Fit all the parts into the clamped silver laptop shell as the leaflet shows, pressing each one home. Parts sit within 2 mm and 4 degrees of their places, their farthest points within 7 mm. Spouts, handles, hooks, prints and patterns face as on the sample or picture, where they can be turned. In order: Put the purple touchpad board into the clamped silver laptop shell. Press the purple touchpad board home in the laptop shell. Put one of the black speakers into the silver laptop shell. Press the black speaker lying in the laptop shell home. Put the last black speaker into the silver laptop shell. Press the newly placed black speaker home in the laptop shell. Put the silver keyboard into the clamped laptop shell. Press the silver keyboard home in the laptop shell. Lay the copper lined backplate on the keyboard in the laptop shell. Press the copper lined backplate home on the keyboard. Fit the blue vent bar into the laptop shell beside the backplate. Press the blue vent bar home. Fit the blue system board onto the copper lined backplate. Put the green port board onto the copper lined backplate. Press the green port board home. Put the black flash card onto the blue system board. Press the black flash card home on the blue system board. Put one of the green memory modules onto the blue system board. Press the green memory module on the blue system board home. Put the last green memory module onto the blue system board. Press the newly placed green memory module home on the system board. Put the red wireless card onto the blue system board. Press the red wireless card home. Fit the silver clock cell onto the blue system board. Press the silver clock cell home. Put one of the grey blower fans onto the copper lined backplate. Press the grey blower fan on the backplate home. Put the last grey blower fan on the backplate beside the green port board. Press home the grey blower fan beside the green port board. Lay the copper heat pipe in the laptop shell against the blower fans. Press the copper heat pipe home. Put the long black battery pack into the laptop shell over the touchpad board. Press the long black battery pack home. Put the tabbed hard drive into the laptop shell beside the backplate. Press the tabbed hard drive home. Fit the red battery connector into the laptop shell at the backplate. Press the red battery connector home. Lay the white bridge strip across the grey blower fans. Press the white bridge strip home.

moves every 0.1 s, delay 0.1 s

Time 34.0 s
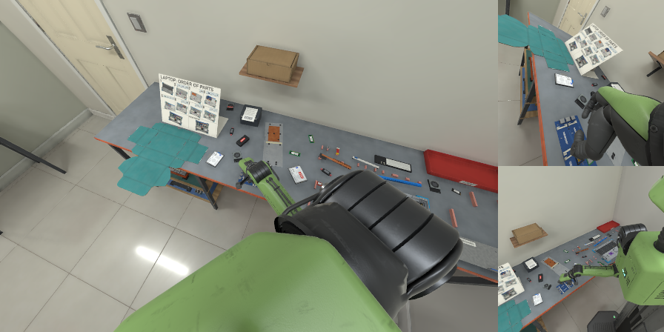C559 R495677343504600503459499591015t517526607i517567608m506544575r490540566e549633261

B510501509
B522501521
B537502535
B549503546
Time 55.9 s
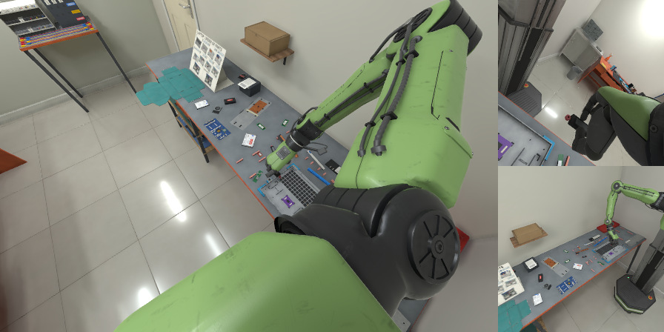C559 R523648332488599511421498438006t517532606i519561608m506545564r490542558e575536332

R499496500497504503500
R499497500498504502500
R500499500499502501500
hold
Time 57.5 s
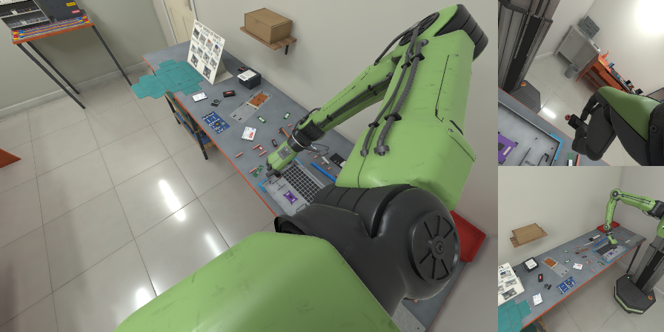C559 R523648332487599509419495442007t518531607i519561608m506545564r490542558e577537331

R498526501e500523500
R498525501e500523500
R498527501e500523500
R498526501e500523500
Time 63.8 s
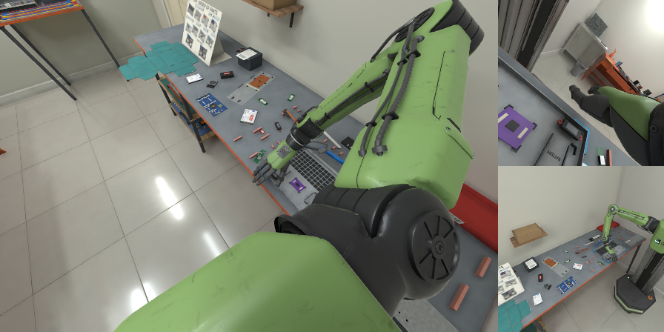C559 R523647332487599509422495438028t562599577i525639601m504646609r483637606e575536332

Rt497498502i496484514m500486509r500499500
Rt496481512i491453527m499443517r502461517
Rt484466515i492424524m501406491r505416503
Rt473456506i496426509m502416459r506410468
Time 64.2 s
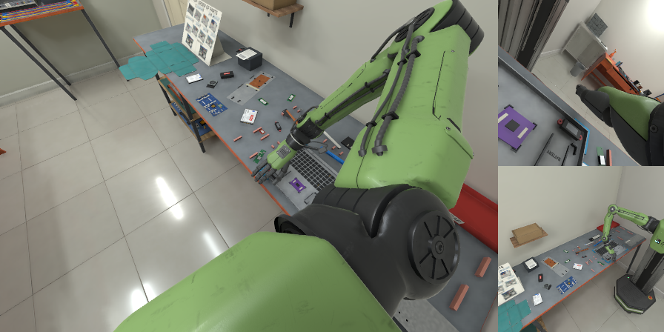C559 R523647332487599509422495438000t553586586i518597627m505589624r485598620e575536332

Rt469460494m502455454r505442450
Rt479473495i501482497m501488474
Rt488486495i500498499m501498493
Rt492495498i500501500m500500495r500500494
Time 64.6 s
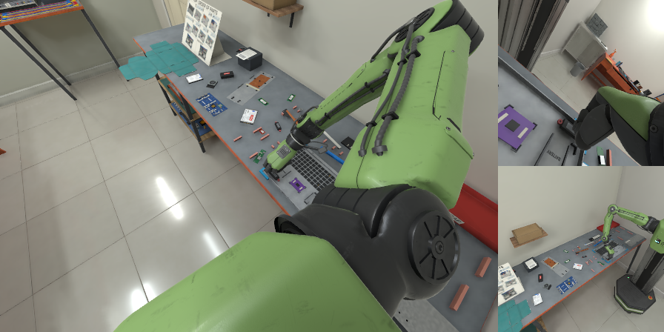C559 R523647332487599509422495438000t525546583i517549625m506543579r490540570e575536332

R501500499499500500500t497498498r500500496
R503500499498500501500t498499499i500498499
R504500499498500501500i500498499
hold
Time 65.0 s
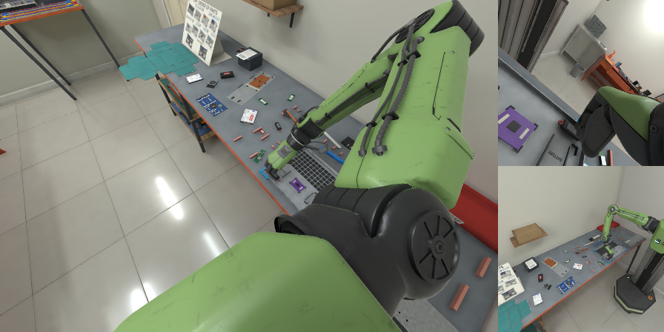C559 R524647332486599507422493438000t521544581i518546624m506544575r490540566e576537331

R501500499499500500500i500499500
hold
hold
R500501500i500501500
R500506500i500501501e500506500
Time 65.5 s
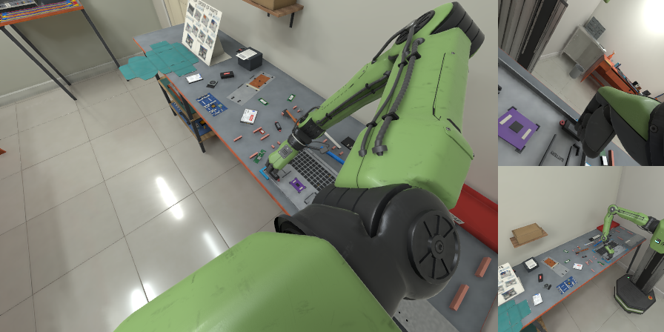C559 R524647332486599506422493438000t521544581i518546624m506544575r490540566e576537331

R500513500e500513500
R499516500i500499500e500516500
R500512501i499502501e500511500
hold
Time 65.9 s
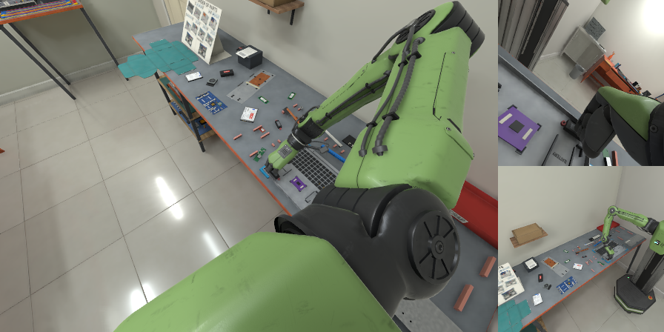C559 R523645332486599505422492438000t521544580i519540622m506544575r490540566e576536333

R506509505501500500500i499507503
hold
R506508503i498508503
Ri498509503
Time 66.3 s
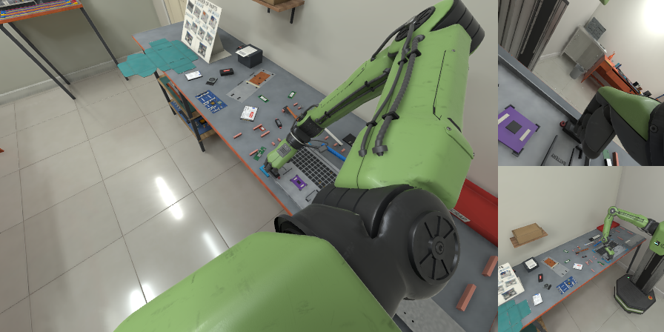C559 R523645332486599506422492438000t521543581i519540622m506544575r490540566e575536333

R506506503i498511504
R506499503i498512504e503495499
R505490503i498512504e503487499
R503481501i498512503e503481499
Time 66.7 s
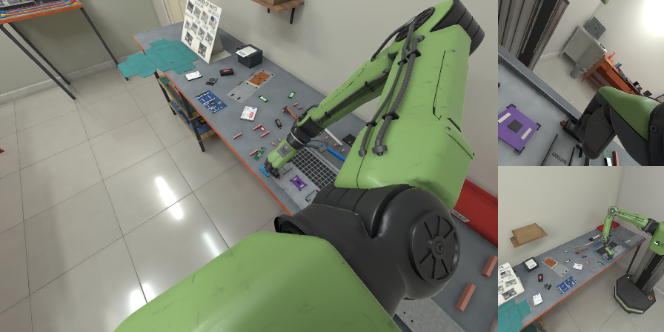C559 R523647332486599506422493438000t521543581i517547624m506544575r490540566e576535332

R501478499i499503501e501479499
R500484498i500499500e500485500
hold
Ri500498499
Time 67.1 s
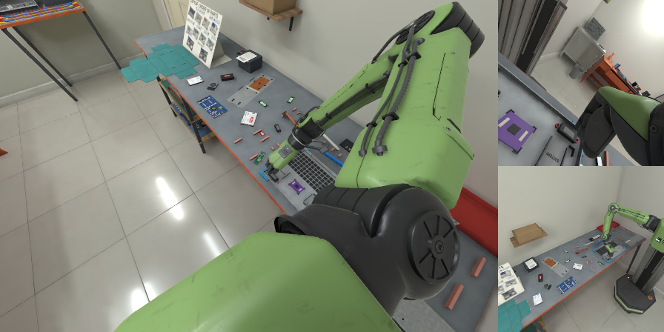C559 R524647332486599507422493438000t521544580i517550625m506544575r490540566e576537332

hold
hold
Ri500499500
Rt500500501i500500501
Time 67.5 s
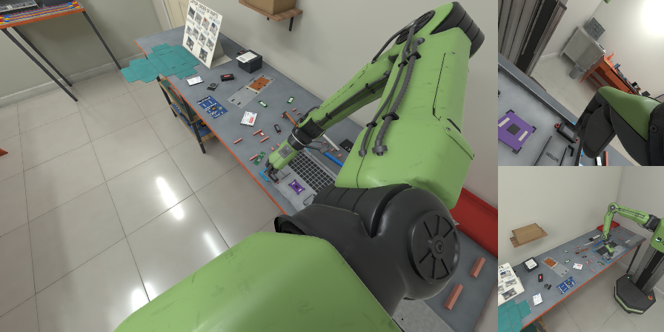C559 R524647332486599506422493438000t521544580i517548624m506544575r490540566e576537331

Rt500500513i499512503
Rt498486535i498533504
Rt495459542i497544502
Rt495447528i499542498
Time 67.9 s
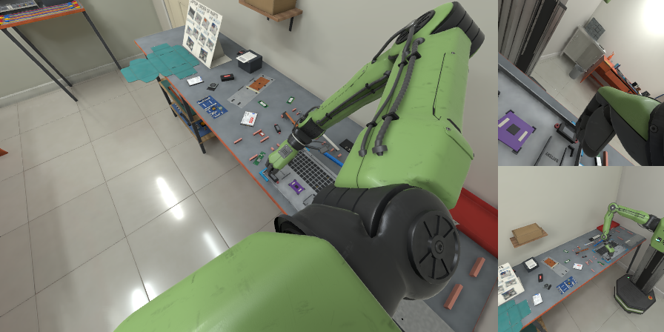C559 R524647332486599506422493438001t520539605i516566628m506544575r490540566e576537331

Rt497460510i500531495
Rt499479499
Rt500492498i500510497
hold
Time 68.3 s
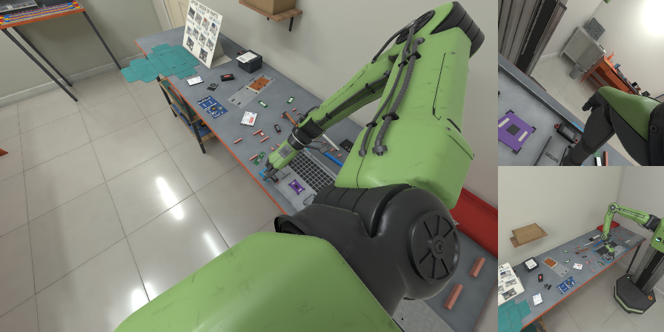C559 R524647332486599506422493438068t515491624i515604624m506544575r490540566e576537331

hold
hold
B508500505
B522500514
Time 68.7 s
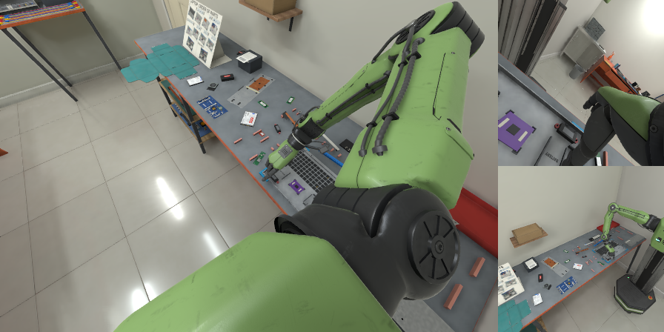C559 R524647332486599506422493438071t516488623i515604624m506544575r490540566e575537332

R499500501 B537501525
B544501530
B541501527
B527500517
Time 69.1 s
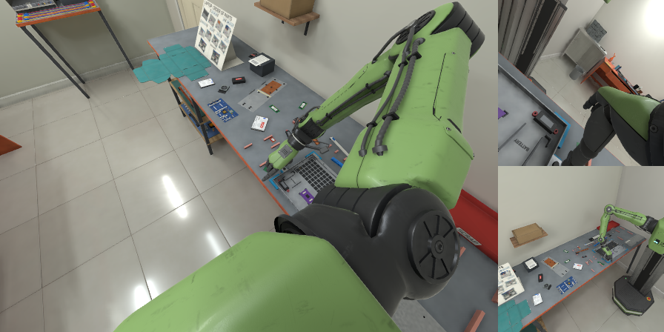C559 R524647332486599506422493438071t516488623i515604624m506544575r490540566e575536333

B513500504
B511500489
B523499474
B538499460
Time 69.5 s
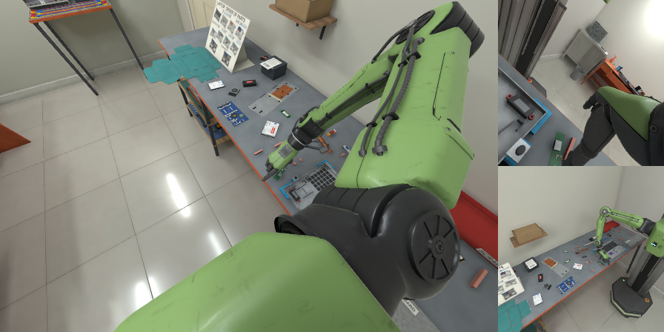C559 R524647332486599506422493438071t516488623i515604624m506544575r490540566e576537332

R498503505 B551498450
B560497442
B565496435
B566496435
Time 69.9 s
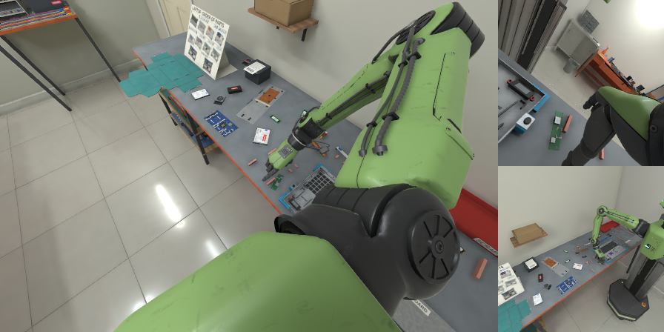C559 R524647332486599506422493438071t516488623i515604624m506544575r490540566e578537332

B564496437
B558497443
B550498451
B538498463
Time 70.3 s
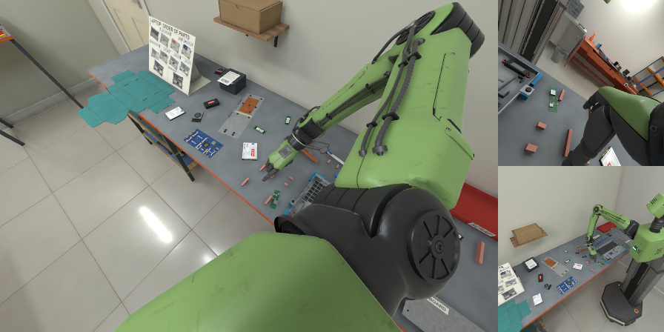C559 R524647332486599506422493438071t516488623i515604624m506544575r490540566e577537331

B525499475
B511499489
R500498498
hold
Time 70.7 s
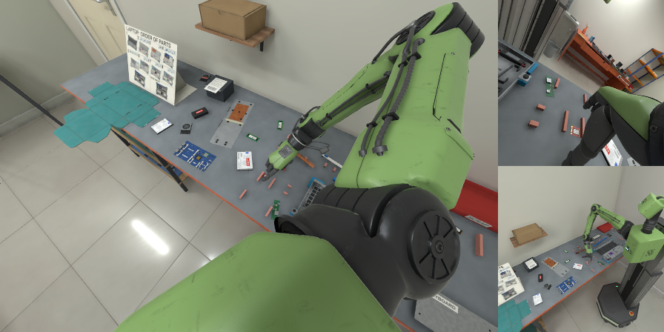C559 R524647332486599506422492438071t516488623i515604624m506544575r490540566e576537331

hold
hold
hold
B500500500
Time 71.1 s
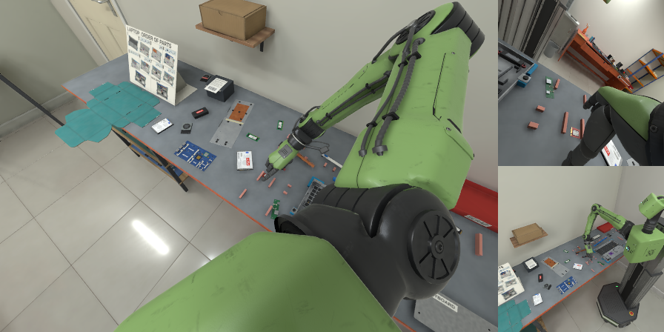C559 R524647332486599506422493438071t516488623i515604624m506544575r490540566e576537331

hold
hold
hold
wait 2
R504499508499501498500t500514502i500492501
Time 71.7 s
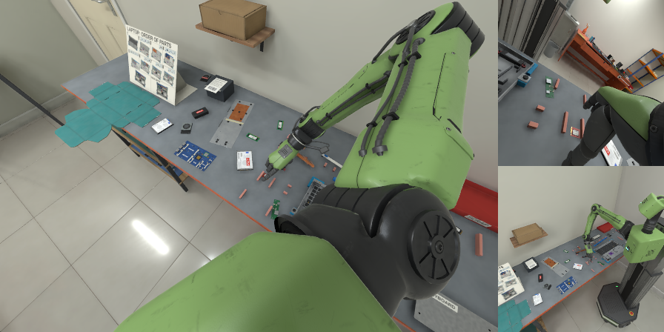C559 R524647332486599506422493438071t516488623i515604624m506544575r490540566e576537331

R509498518497502496500t500517499i500488501
R514496528496504494500t500516496i500488501
R517494533495505493500t500512489i500494499
R516492531495505494500t500511485i500492490
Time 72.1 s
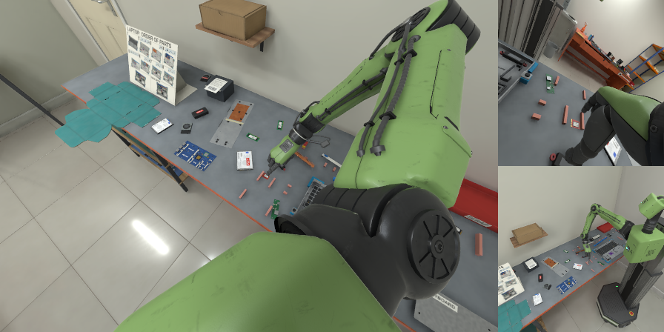C559 R528646340492600502419495441046t516506621i515591626m506544575r490540566e573535333

R512492524497504495500t501512487i500490485
R506496513t501513492i501490483
Rt501510497i501491490
R500500500500500499500t500505499i501490496
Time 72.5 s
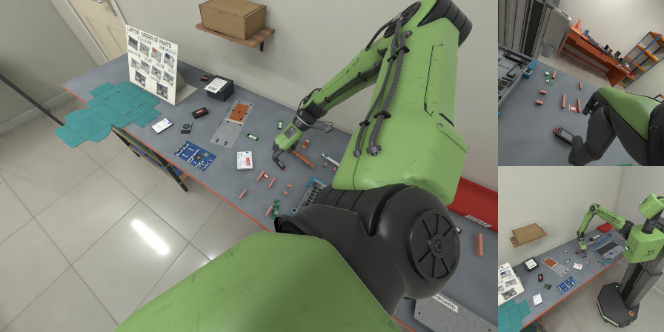C559 R533644348497600499416497445028t517519607i516579612m506544575r490540566e571534334

Rt500501500i501490499
Rt500499500i501495500
Ri500497500
Rt500502500i500499500
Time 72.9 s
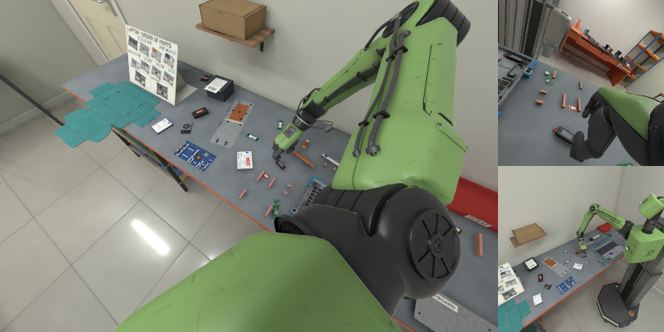C559 R533644348498600498416497445018t517523606i517568608m506544575r490540566e570534334

Rt500500499i500498500
Rt500502500i500499500
Rt500502499i500497499m500500499r500500499
Rt500506498i501494497m500500497r500500497
Rt500501500i500501500m500499500r500501500
Rm500500501r500500501
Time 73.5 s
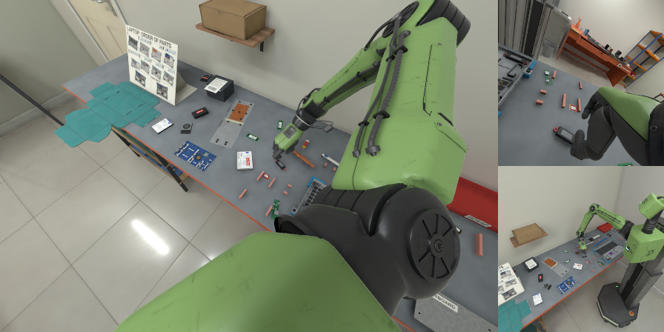C559 R533644348498600498416497445011t517528605i518564606m506544573r490540565e570534334

hold
hold
R500502500
R500509500e500509500
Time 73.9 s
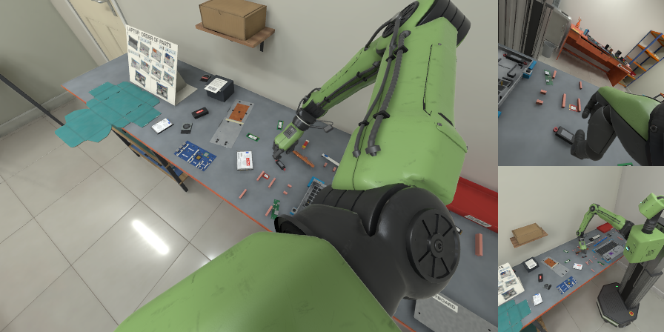C559 R533644348498600499416497445014t517527606i517568608m506544574r490540566e570534334

R500518500e500517500
R499524500e500523500
R499525500e500524500
R499521500e500523500
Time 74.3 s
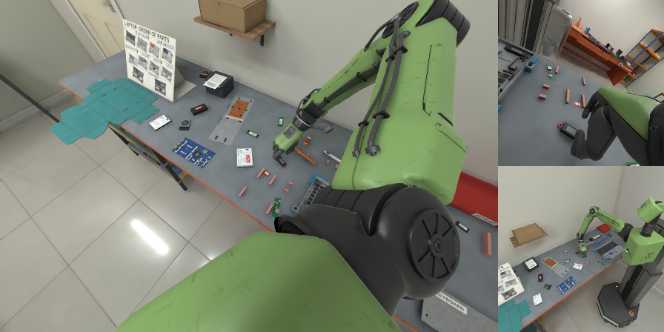C559 R533644348498600499416498445014t517527606i517568608m506544574r490540566e570534334

R499514500e500515500
hold
R500500500
hold
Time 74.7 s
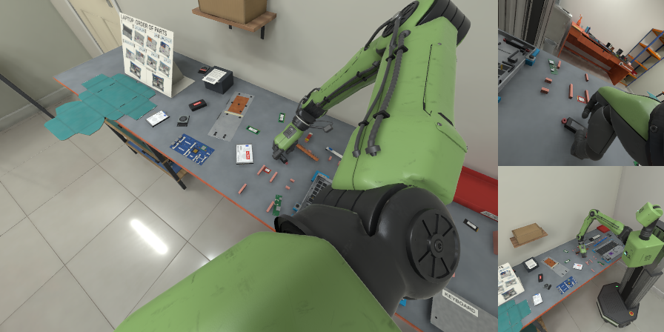C559 R532644348498600499416497445014t517527606i517568608m506544574r490540566e570534334

hold
hold
R500501499500499500500
hold
R500500499500499500500
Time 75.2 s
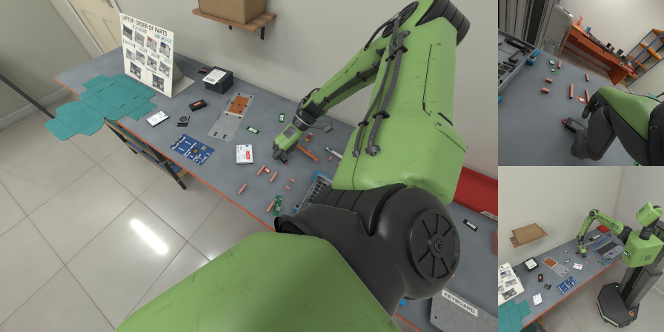C559 R533644348498600499417497445014t517527606i517568608m506544574r490540566e570534334

R500500499
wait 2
R500500500
R500504500e500505500
R500510500e500510500
R500513500e500513500
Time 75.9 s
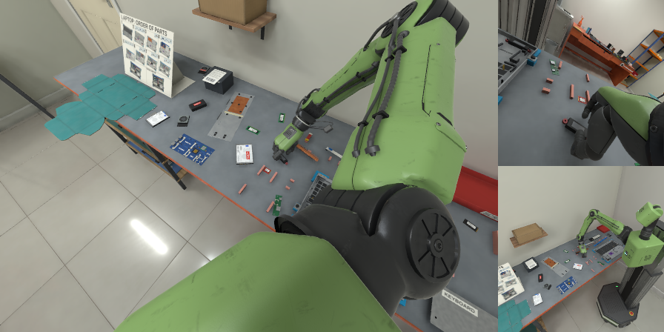C559 R533644348498600499417497444014t517527606i517568608m506544574r490540566e570535335

R499509500e500510500
hold
hold
R500499500
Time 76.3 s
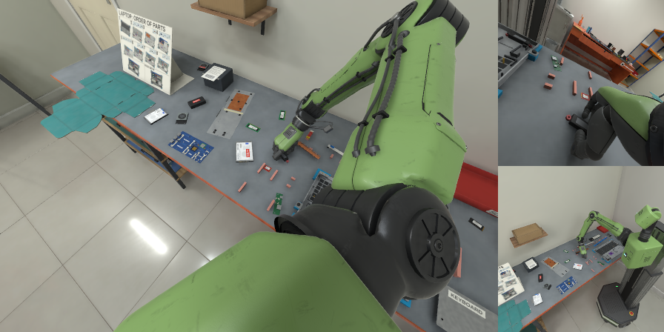C559 R533644348498600499417497444014t517527606i517568608m506544574r490540566e570534334

hold
Ri500499500
Rt501504500i501495500
hold
Ri500495500
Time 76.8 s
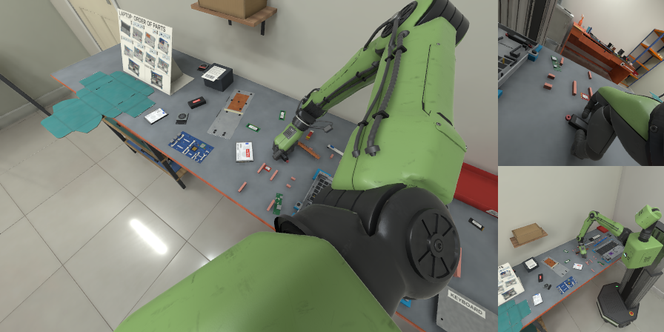C559 R533644348498600499417497444011t517528606i518565608m506544574r490540566e570534334

Rt500502500i500495500
Rt500502500i500495500
Rt500500501i500499500
Rt500500499i500498498m500500499r500500499
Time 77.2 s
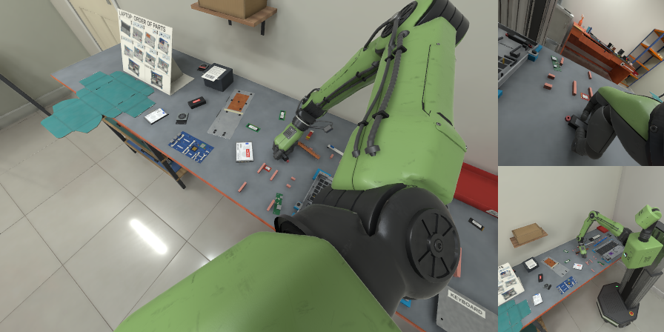C559 R533644348498600499417497444007t518531606i518561608m506544574r490540566e570534335

Rt500502499i501497498m500500497r500500497
hold
Rt501504499i501496499m500500497r500500497
Rt500503499m500500497r500500497
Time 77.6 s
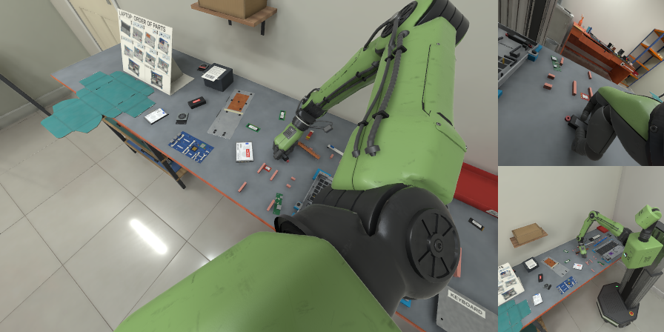C559 R533644348498600499417497444006t518531606i518561608m506544572r490540563e570534334

Rm500500497
Ri500495498m500500497r500500497
R500498499
R500491499m500500497r500501498e500491500
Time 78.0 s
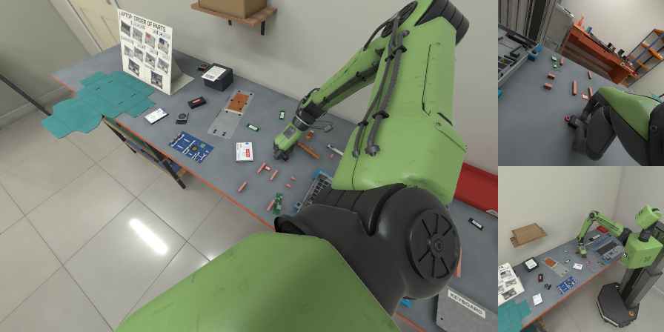C559 R533644348498600499417497444006t518531606i518561608m506544568r490540560e570534335

R500481500e500482500
R500474500e501477500
R500471499m500501498r500501499e501475499
R501473499e501476500
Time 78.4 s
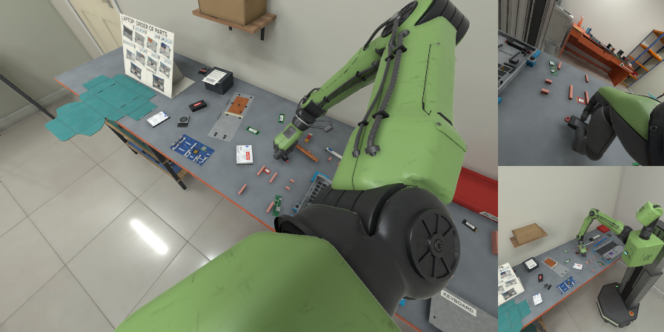C559 R532643348497600498417497444006t518531607i518561608m506544565r490541559e570533334

R501478499e500477500
R501487499e500485500
hold
hold
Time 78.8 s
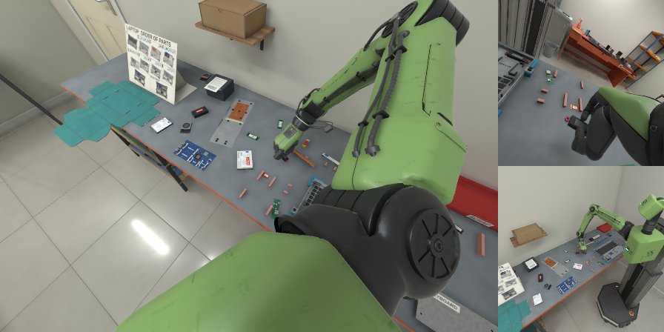C559 R533644348498600499417497444007t518531607i518561608m506545564r490542558e570535334

hold
hold
hold
R499497500
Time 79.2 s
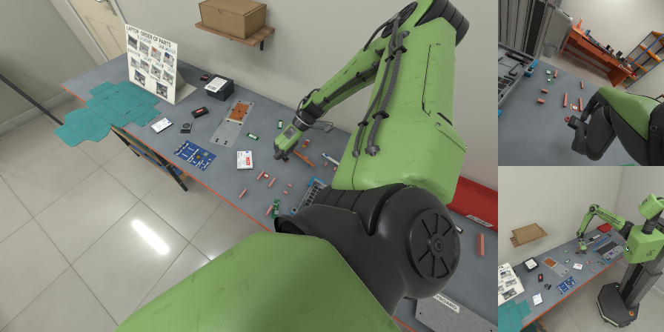C559 R533644348498600499417497444007t518531607i518561608m506545564r490542558e570534334

R500490500e500491500
R500482500e500482500
R500475499e500477500
R500474499e500476500
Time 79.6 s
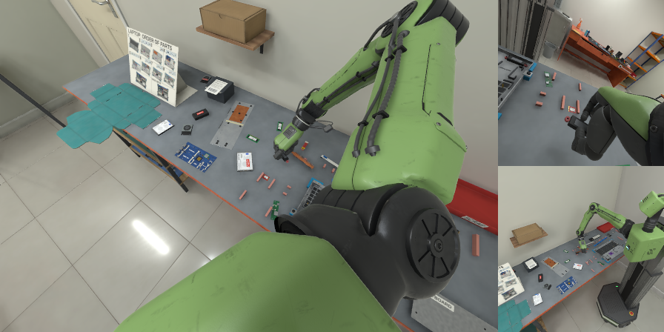C559 R533644348498600498417497444007t518531607i518561608m506545564r490542558e570534334

R500476499e500477500
R501482499e500482500
hold
R500498500
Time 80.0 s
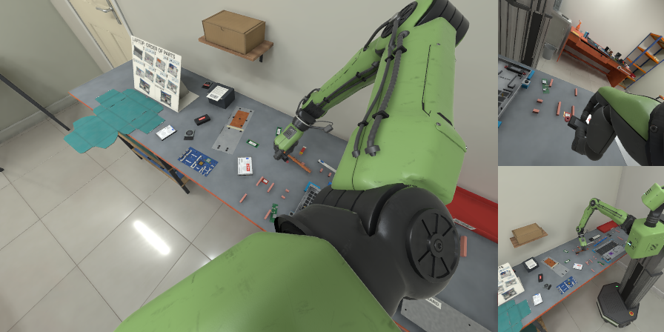C559 R533644348498600499417497444007t518531607i518561608m506545564r490542558e570535335

hold
hold
hold
R500502499500504500500
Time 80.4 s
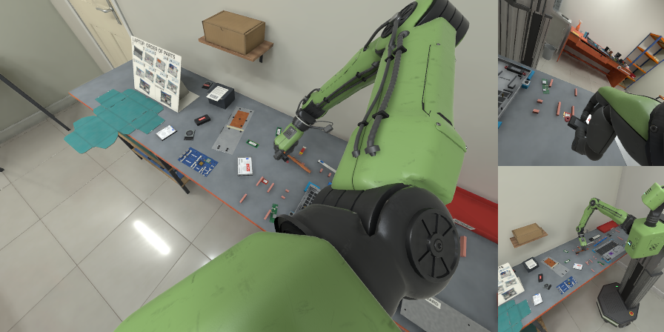C559 R533644348498600499417497444007t518531607i518561608m506545564r490542558e570534334

R501506498501508499500
R502509496501513499500
R502511495501516498500
R502511495501518498500
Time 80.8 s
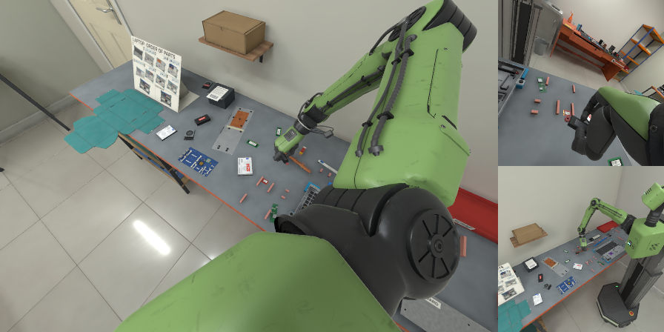C559 R533647347499600500409499458007t518531607i518561608m506545564r490542558e575536332

R502511495501518499500
R501510495500518499500
R501510495500518499500
R501509495500518499500
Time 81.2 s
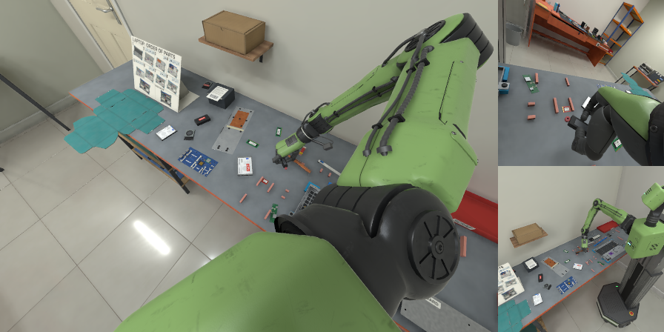C559 R534651345501600500402501480007t518531607i518561608m506545564r490542558e581539329

R500508495500518499500
R500507495500519500500
R500507495500519500500
R500506494500518500500
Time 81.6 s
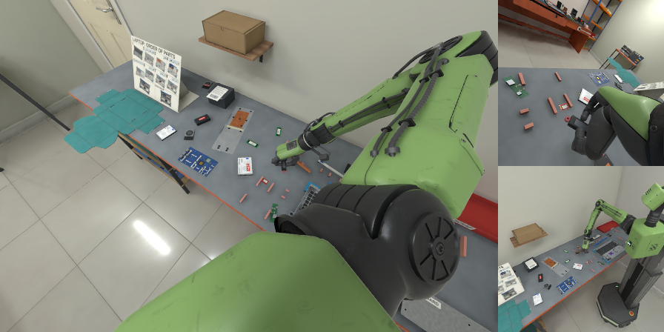C559 R535655343502600500400502510007t518531607i518561608m506545564r490542558e589544322

R500505494499518500500
R499505494499518500500
R499504494499518500500
R499503494499518501500
